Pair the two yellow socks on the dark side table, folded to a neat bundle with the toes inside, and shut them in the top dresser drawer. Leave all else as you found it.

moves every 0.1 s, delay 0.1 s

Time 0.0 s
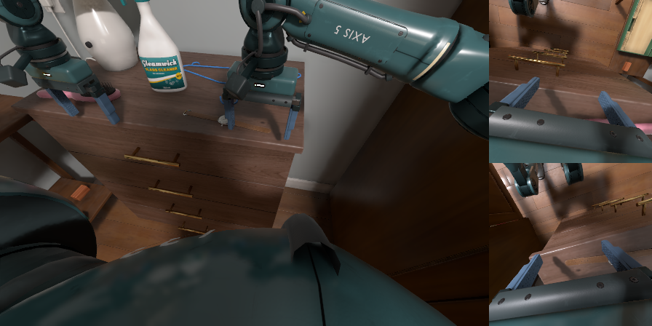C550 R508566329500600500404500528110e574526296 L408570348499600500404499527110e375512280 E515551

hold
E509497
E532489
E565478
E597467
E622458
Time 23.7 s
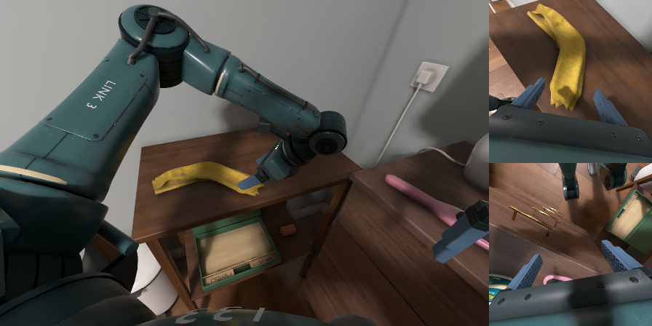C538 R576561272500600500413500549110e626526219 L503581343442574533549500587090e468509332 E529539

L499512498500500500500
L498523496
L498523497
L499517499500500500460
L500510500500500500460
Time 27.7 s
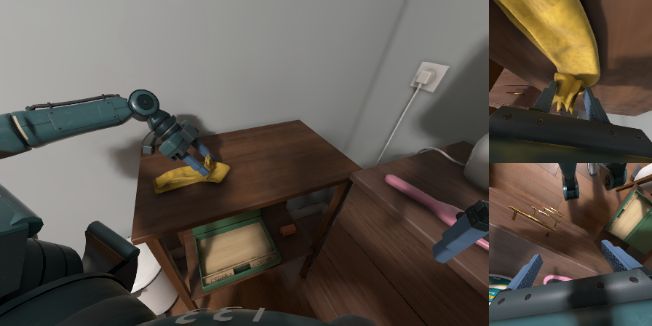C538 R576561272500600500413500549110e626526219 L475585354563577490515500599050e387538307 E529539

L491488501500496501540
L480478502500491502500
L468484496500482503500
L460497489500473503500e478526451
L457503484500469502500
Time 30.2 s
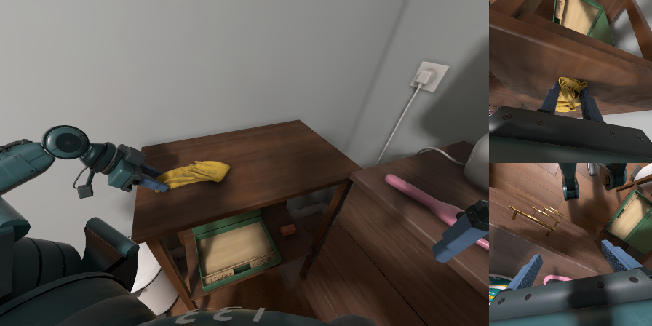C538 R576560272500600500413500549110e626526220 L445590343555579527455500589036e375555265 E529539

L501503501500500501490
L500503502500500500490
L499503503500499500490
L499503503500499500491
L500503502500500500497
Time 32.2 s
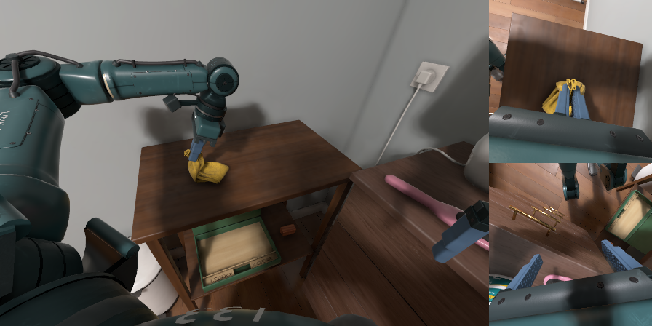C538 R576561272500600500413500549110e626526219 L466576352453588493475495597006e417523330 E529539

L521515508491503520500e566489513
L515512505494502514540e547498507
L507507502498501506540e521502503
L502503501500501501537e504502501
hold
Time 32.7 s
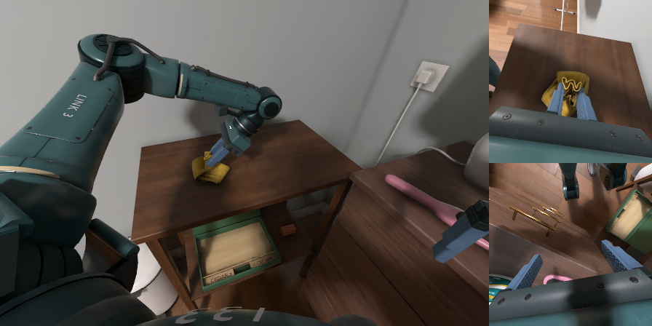C538 R576561272500600500413500549110e626526220 L474581355431570485479500598026e447517337 E529539

L500500500
hold
hold
hold
hold
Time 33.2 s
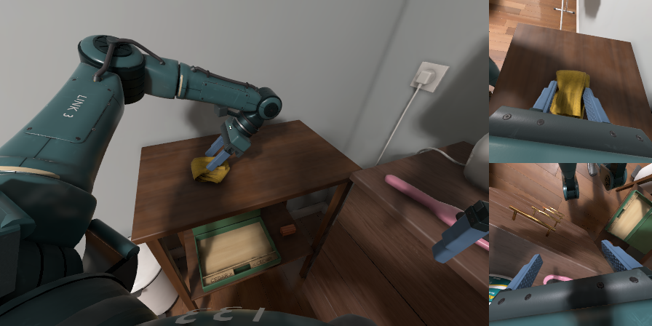C538 R576561272500600500413500549110e626526219 L474581355431571486480500598050e446518337 E529539

L500487500501500496540e494485495
L499474500502500490500e482476490
L496467500504500480500e460479486
L492467500506500472500e441488481
L486469501507500468500e431499476
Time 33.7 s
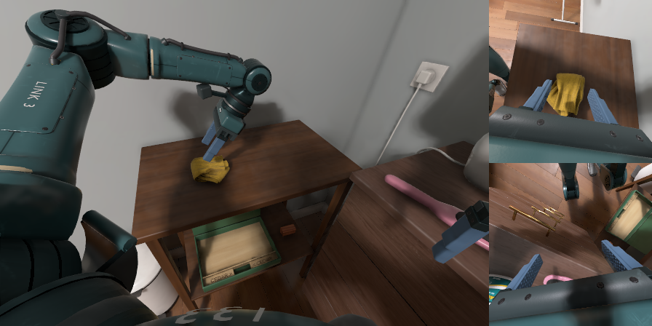C538 R576561272500600500413500549110e626526219 L473570355449585490480500598072e437510333 E529539

L480473502506500468500
L475479503506500471500
L473484503505500476500
L483491502503500487500
L495498501501500496500
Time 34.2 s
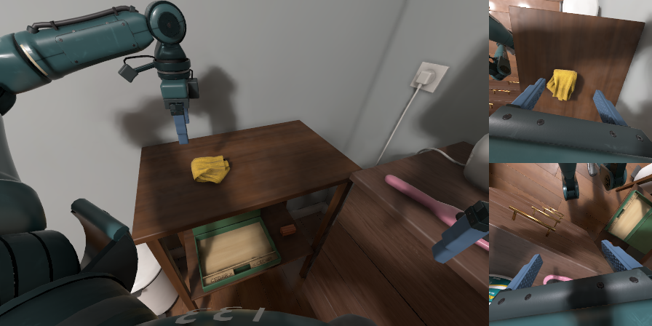C538 R576561272500600500413500549110e626526219 L462558357497600499480500598090e402518319 E529539

hold
hold
B499500499
B494499493
B484498482
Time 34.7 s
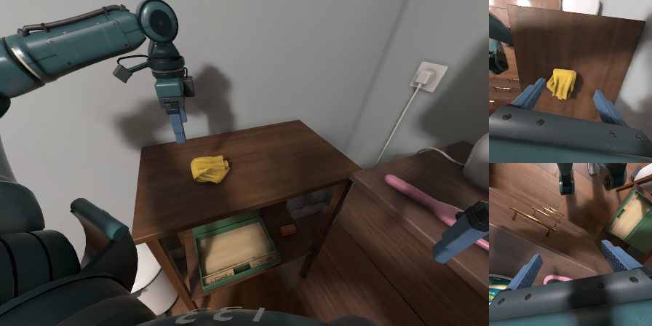C538 R576561272500600500413500549110e626526219 L461558357500600500480500598090e399520317 E529539

B472497469
B462497456
B453496446
B446496438
L499499499 B440496432
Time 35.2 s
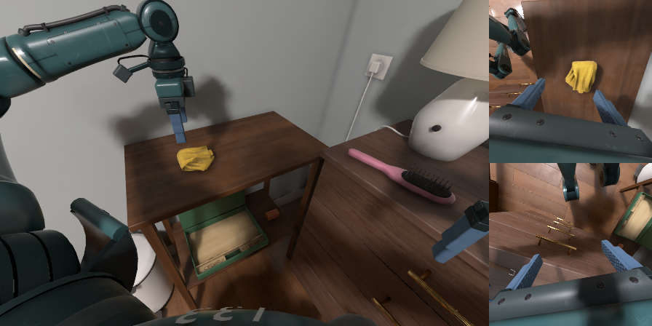C538 R576561272500600500413500549110e627526225 L461558357500600500480500598090e398520318 E529539

B437496427
B436496426
B437497427
B440497431
B445496437
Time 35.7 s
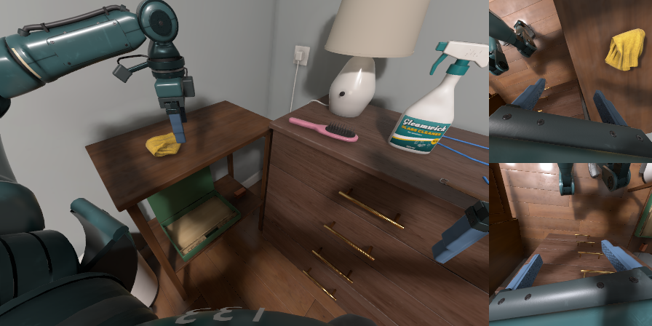C538 R576561272500600500413500549110e626526219 L461558357500600500480500598090e399520317 E529539

B452496445
B461497455
B472498467
B483498479
B493499491
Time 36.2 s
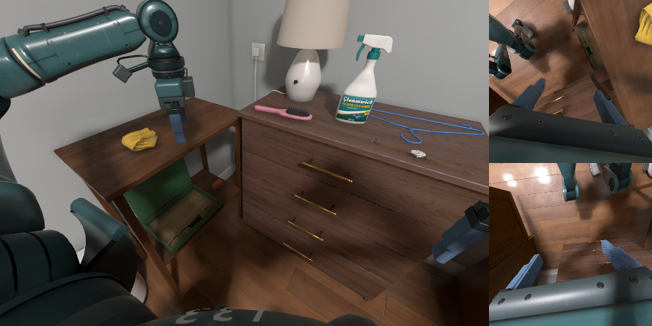C538 R576561272500600500413500549110e626526222 L461558357500600500480500598090e399520318 E529539

hold
hold
hold
hold
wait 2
R494508520508510502460 L488500509500498500520
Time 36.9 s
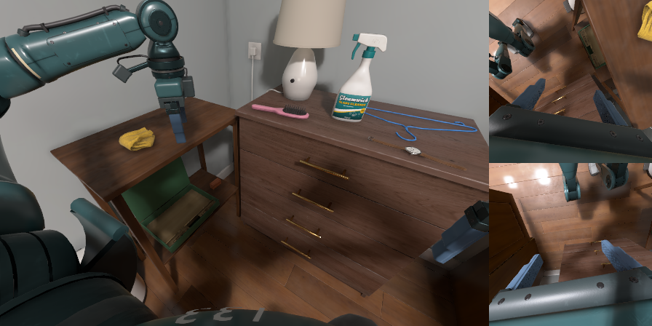C538 R576561272500600500413500549110e626526219 L461558357500600500480500598090e399520317 E529539

R488517541516521504460 L475501518500495500500
R486520550520526505460 L467502524500493500500
R485521552522527505460 L463503527500491500500
R485521553522528506460 L461504528500490500500
R486520553522528506462 L461506528500490500500
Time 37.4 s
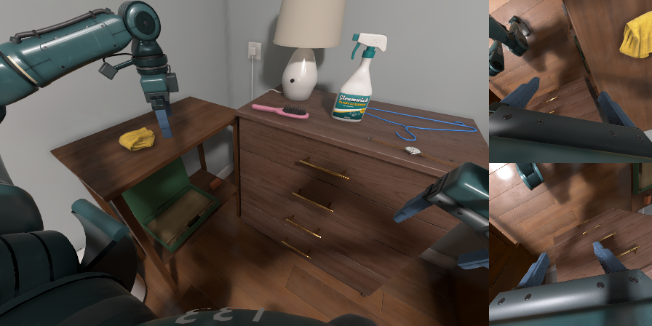C538 R571569292499596528437478574078e625531226 L447559367500600500470500595110e396524315 E529539

R487519553523528506500 L462507528500489500500e499501499
R487519553523528506500 L463508528500489500500e501497500
R488520553522528505500 L463508528501489501500
R488519552522528505500 L463510528501490501500
R488519550523528506500 L464514527500492500500
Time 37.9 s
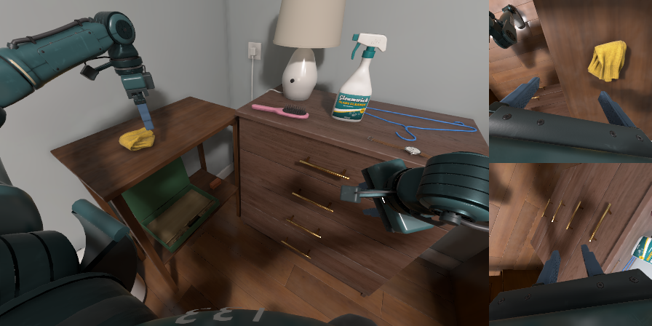C538 R565580321516578560484442580040e618541245 L426563382500600499451501587110e396524316 E529539

R488519550523529506500e461528541 L467517525501493500500
R488519549523529505500e455520541 L473517521
R488519547521526504500e452509538 L480515516
R488518543513515503500e456496532 L490509509
R490515536505505501500e467489522 L497503503
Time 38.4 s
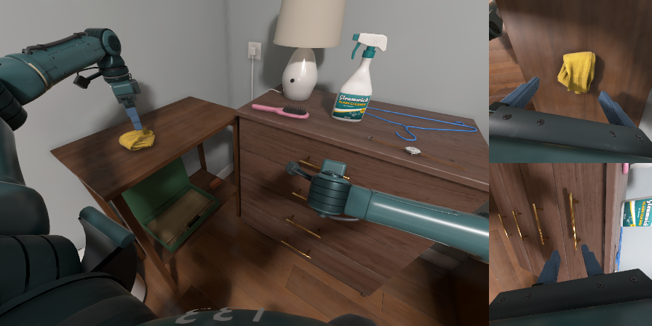C538 R560591349546553571526415547040e595552268 L409571394500600500442500582110e401525320 E529539

R494508521e481492512
hold
hold
hold
R507505507e498496502 L496510500
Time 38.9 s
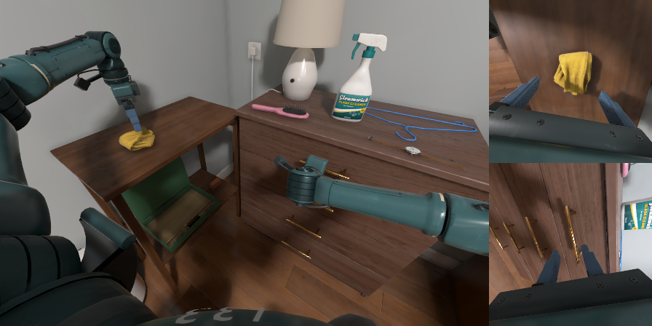C538 R557595359549550571528414541040e586549274 L408572395500600500442500582110e401525320 E529539

R514510515e498492502 L493520499
R516513519e493490505 L494525499
R517513520e490488506 L497524500
R517514520e490494505 L499522500
R516514520500500500500e490503504 L500520500
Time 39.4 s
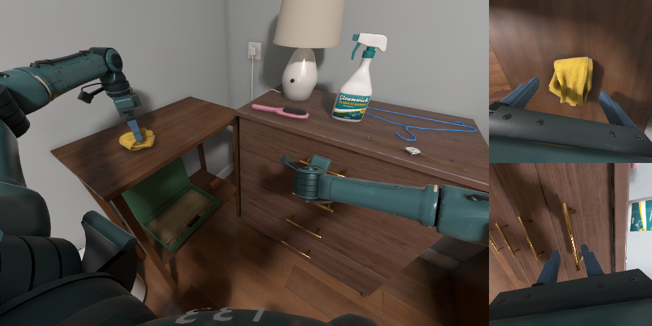C538 R564601366549550571528413541040e584546276 L406582394500600500442499582110e400528320 E529539

R513513518e491510503 L500517500
R510511515 L501514500
R508508512 L500511500499500500500
R506506509500500500460 L500509500499500499460
R503504505 L501505500500500499460
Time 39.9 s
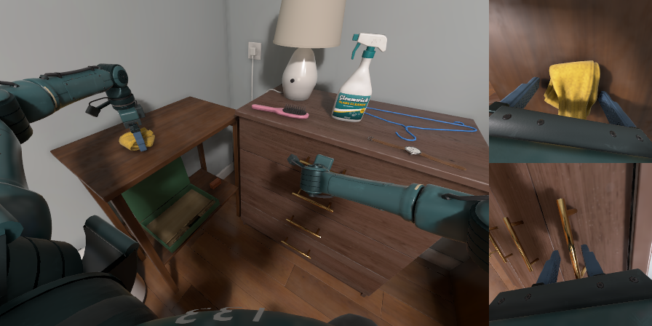C538 R571606375549550571529413541040e579549278 L406590394500600500442500582110e400530320 E529539

R501502502 L500502500500500500460
L500500500500500500460
L500500500500500500460
L500500500500500500490
L500500500500500500490
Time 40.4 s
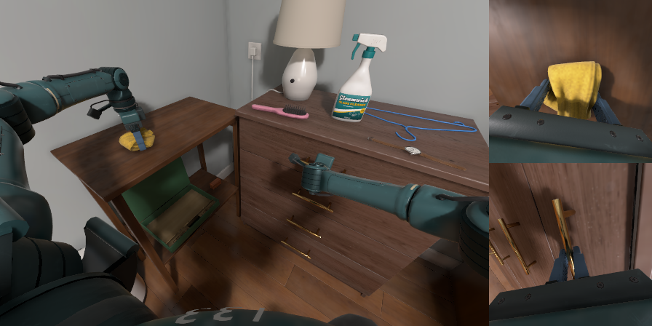C538 R572607378550550571529413540012e577550278 L406592394500600500442501582070e400531320 E529539

L500500500500500500490
L500500500500500500490
L500500500500500500490
L500500500500500500490
L500500500500500500490
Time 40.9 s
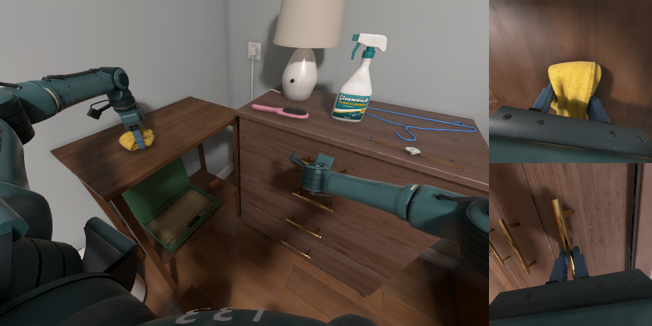C538 R572607378550549571529413540012e577550278 L406592394500600500442500582051e400531320 E529539

L500500501500500500490
L500500501500500500490
L500500500500500500490
L500500500500500500495
hold
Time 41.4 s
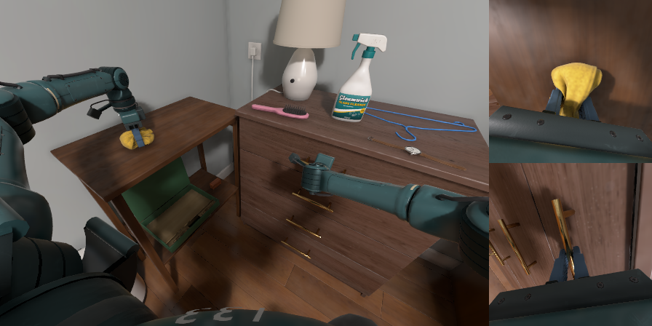C538 R572607378550549571529413540012e577550278 L406592394500600500442500582026e400531320 E529539

R497503495 L502495500
R493503489 L506482499
R486503479 L513468497
R479503469 L522460495
R475503463 L533462494500503501500e505486501
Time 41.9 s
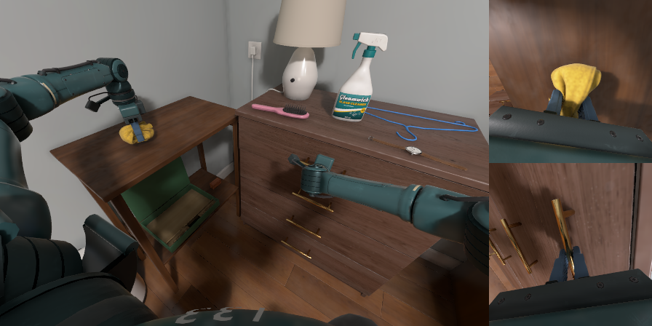C538 R571607375550549572529413540012e579549277 L409585394501600500442501582024e399529319 E529539

R474503460 L543470493500508501500e507486502
R474503459 L549477492500513500500e509488504
R474503459 L551483491500516500500e512489507
R474503459 L553487491500518500500e515489509
R474503459 L554490491500519500500
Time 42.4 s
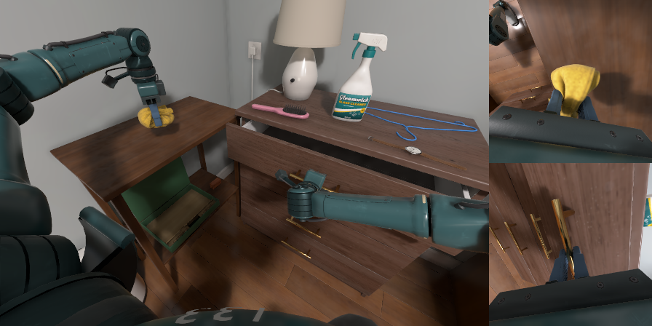C538 R559607359550549572529413539012e583547276 L430570391500600500455500589024e404522321 E529539

R474503458e494496503 L555493491500520500500
R474503458498500500500e488491506 L555496491500521500500
R475503458e487492506 L555498491500522499500
R475503458e486493506 L554500492500522499500
R477503461e485493506 L554500492500522500500
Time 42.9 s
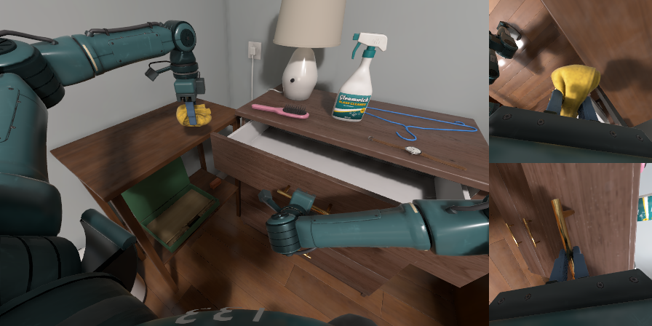C538 R546607340550548572529413539012e579544277 L460566386499600500492500600024e416517328 E529539

R481503467e486496505 L555500491500522500500
R487503475e491501503 L555501491500520500500
L554503492500519500500
R498503490 L554504492500518500500e540498508
L554504492500517499500e541498506
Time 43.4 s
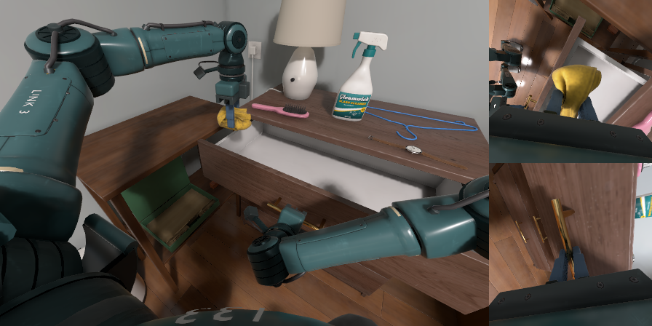C538 R537606328550548572528413539012e574542280 L494567381499600500536501593024e436514334 E529539

L548505493500514499500e538501504
L539505494500510500500
L527503496501506500500
L512501498
L502500499500501499500
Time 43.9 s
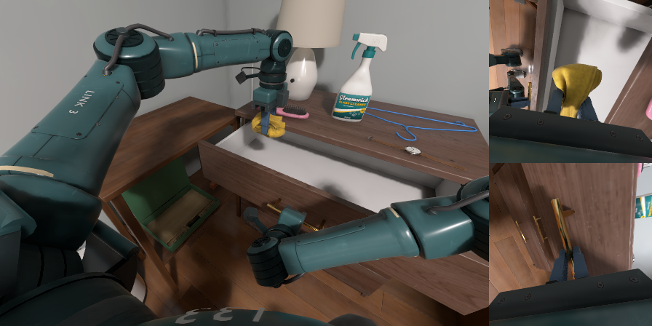C538 R537607328550549572528413539012e573543280 L517570378499600500556501583024e456515336 E529539

hold
hold
L505511507
L509525514
L510535514
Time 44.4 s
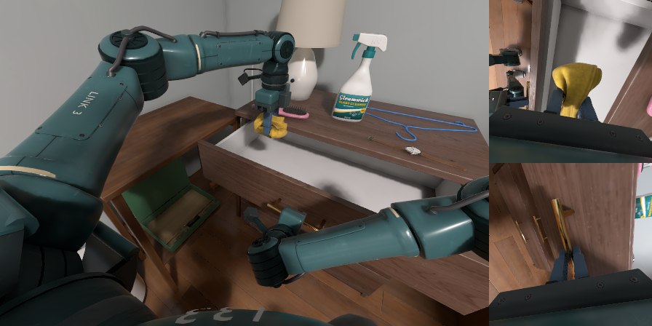C538 R537607328550549572528413539012e573543280 L518571378500600500557500582024e457517336 E529539

L508539511e516520503
L505542506e509519502
L502543502e504521503
L501544500e502521502
L501543499e503520501
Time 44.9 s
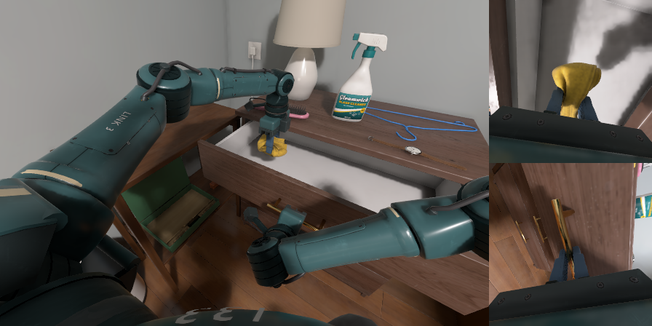C538 R537607328550549572528413539012e573543280 L522595384500600500557501582024e464529338 E529539

L500537500
L500531500
L501523500
L501517499500500499540
L500509499500500500540
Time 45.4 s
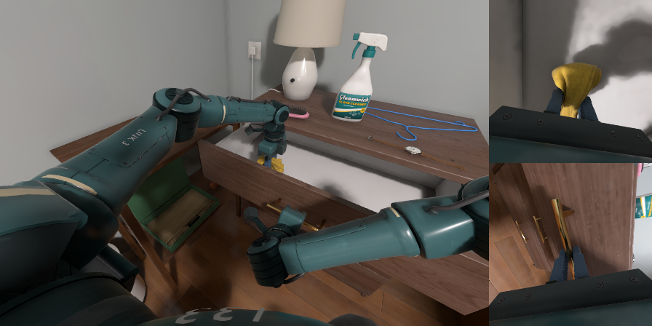C538 R537607327550549572528413539012e573543280 L522614384500600500557500582024e467539338 E529539

L499503500500500500540
L500500500500500500540
L500499500500500500540
L501499499500500500540
L500499499501500500535
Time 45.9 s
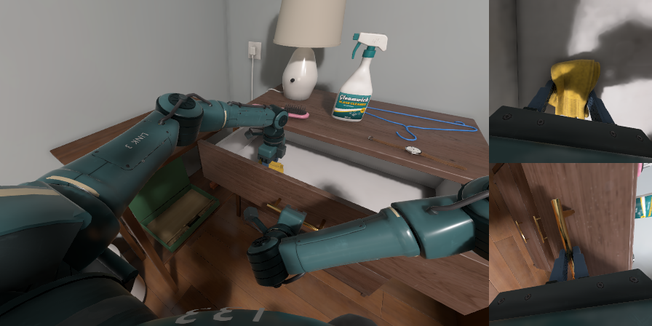C538 R537607328550549572528413539012e573543280 L522617384500600500557500582060e467540338 E529539

hold
hold
hold
hold
L500486500
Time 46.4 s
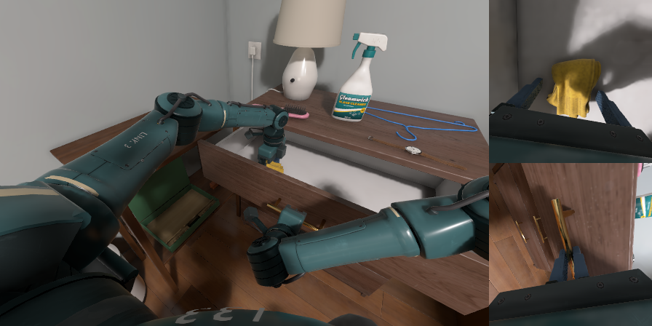C538 R537607328550549572528413539012e573543280 L522617384500600500557500582099e467540338 E529539

L500470500
L500458500e495476500
L500452499e496473499
L499448499e496473498
L499448498e497474497
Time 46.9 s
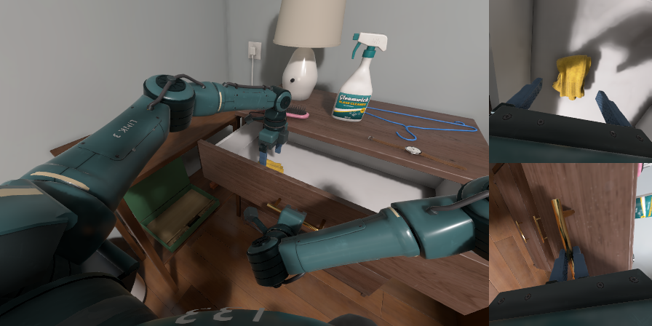C538 R537607328550549572528413539012e573543280 L522603384500600500557500582099e464531338 E529539

L496449494
L493451490
L490457486
L490466485
L494481490
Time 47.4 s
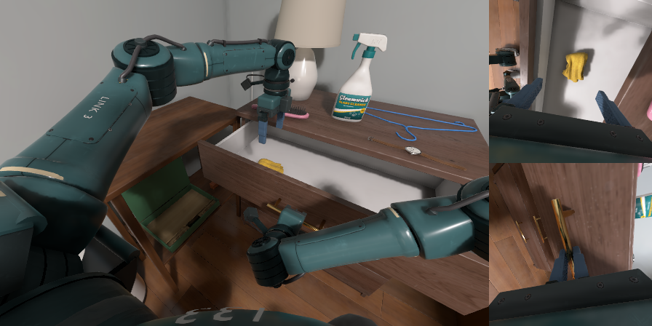C538 R537607328550549572528413539012e573543280 L520575381501600500557499582099e458518336 E529539

hold
hold
L500500500
R500503493
R504503500
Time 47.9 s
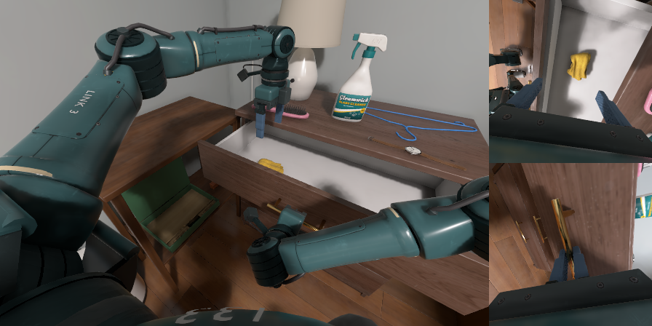C538 R537607328550549572528413539012e573543280 L518568378500600500557500582099e456515336 E529539

R510503509
R519503522
R528503535499500499500
R531503541
R530503539
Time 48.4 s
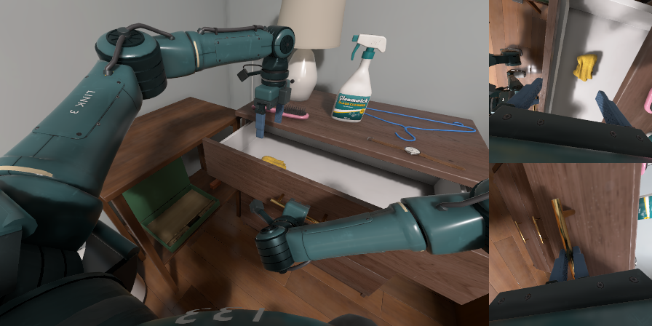C538 R540607333549551571529414541012e577541280 L518568378500600500557500582099e456515337 E529539

R529503538
R529503538 L500501501
R529503539
R528503539
R528503538
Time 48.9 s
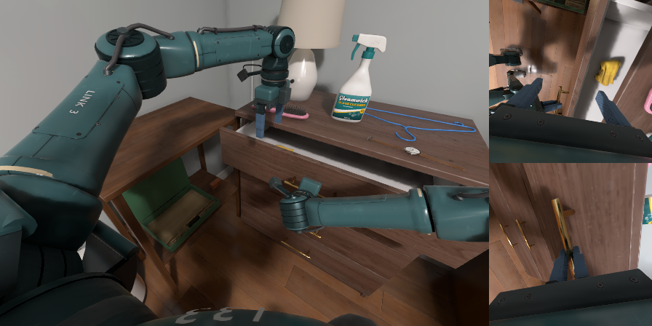C538 R555607353549551571530414541012e580541278 L518568378500600500557500582099e456515337 E529539

R527503538
R526503537
R525503536500499498500
R522503531
R517503525
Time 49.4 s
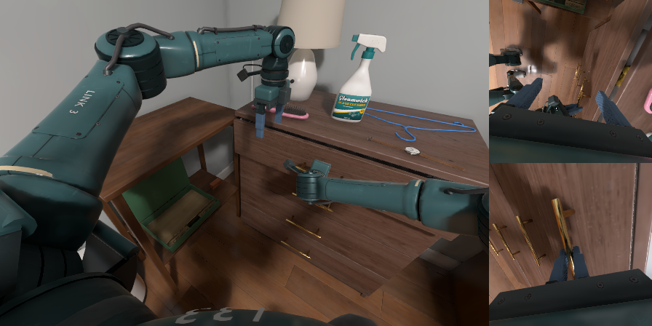C538 R568607371549551571530414541012e578544279 L518568378500600500557500582099e456515337 E529539

R513503519
R509503514
R506503509
hold
hold
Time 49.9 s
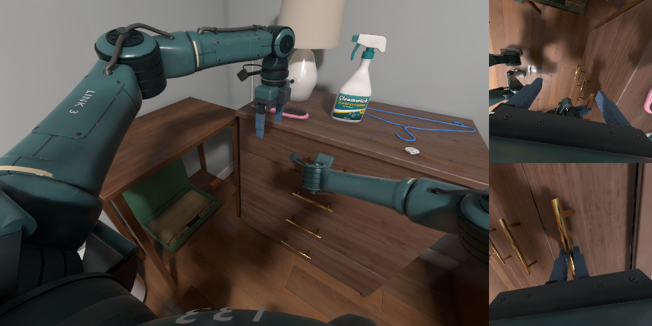C538 R573607378549551571530414541012e576547280 L518568378500600500557500582099e456515337 E529539

hold
R503503504500499499528
R501503500
R499503498
R497498496500499499500
R492490489
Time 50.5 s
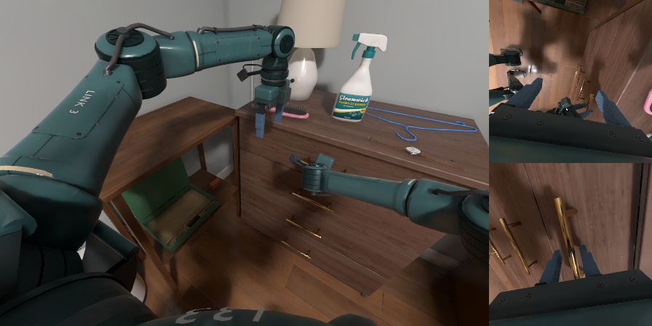C538 R572608377549550571529414541034e576547279 L518568378500600500557500582099e455515336 E529539

R485483478
R480480468
R476481463e510476496 Le500500500
R475484463e506479497
R478489467e503486498
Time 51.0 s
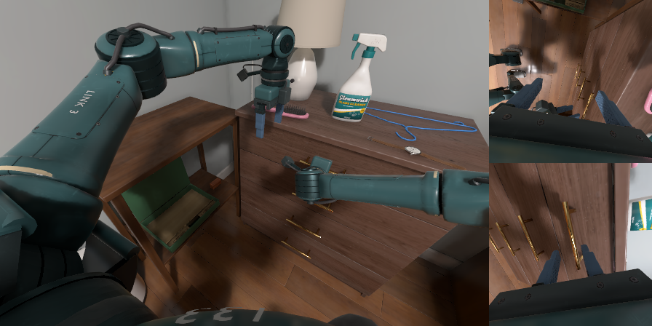C538 R562599362549550572528413541040e582537277 L518568378500600500557500582099e455515336 E529539

R487494479
hold
hold
hold
hold
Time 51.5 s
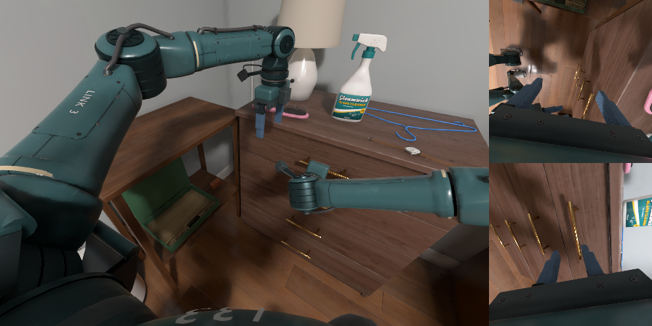C538 R557597355549550571528413541040e582534276 L518568378500600500557500582099e455515336 E529539

hold
hold
hold
hold
hold
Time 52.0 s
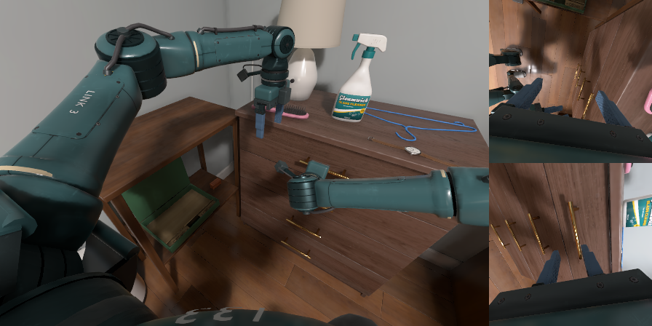C538 R557597355549550571528413541040e582534277 L518568378500600500557500582099e455515336 E529539

done
